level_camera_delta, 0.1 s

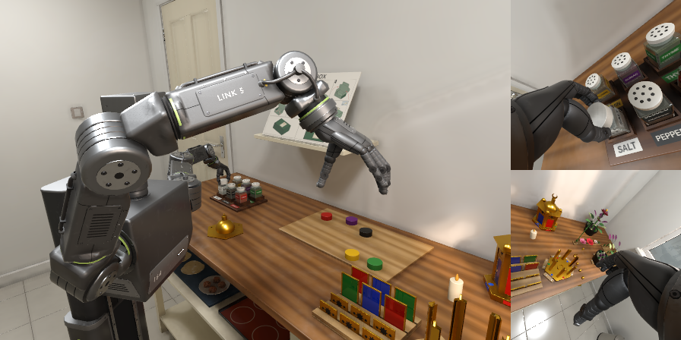R 152 192 534, 0 100 0, 96 0 -28, 81, tips 13 -10 103, 18 89 104, 3 90 105, -11 90 102, -24 88 86. L -192 540 1632, -1 100 0, -63 0 -78, 41, tips 13 -11 104, 20 -63 105, 6 -65 105, -8 -34 48, -18 -35 44. Base. Camera 1491, -1 29 96, 100 5 0

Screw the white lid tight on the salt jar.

R500500500 L500499500500500500485t499486498i499507499m500507498r500500500l500500500 B500500500
